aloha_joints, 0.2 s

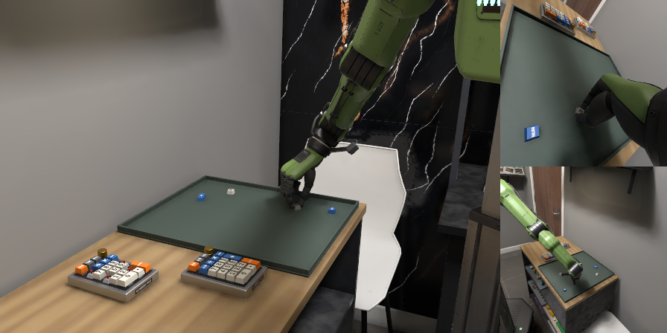R joints -45 45 17 62 46, -82 -619 22, -1 -8 -100, 99 -11 0, 2, tips 15 35 125, 15 61 125, 6 44 70, -10 40 61. Torso joints 822. Base. Camera 656 324 500, -51 -80 -31, -85 53 1
[-0.794, 0.781, 0.291, 1.089, 0.809, 0.03, 0.015, 0.035, 0.125, 0.015, 0.061, 0.125, 0.006, 0.044, 0.070, -0.010, 0.040, 0.061, 0.822, 0.000, 0.000, 0.000]

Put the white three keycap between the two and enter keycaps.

[-0.793, 0.781, 0.290, 1.091, 0.809, 0.00, 0.015, 0.042, 0.123, 0.016, 0.054, 0.123, 0.006, 0.044, 0.067, -0.010, 0.041, 0.059, 0.822, 0.000, 0.000, 0.000]
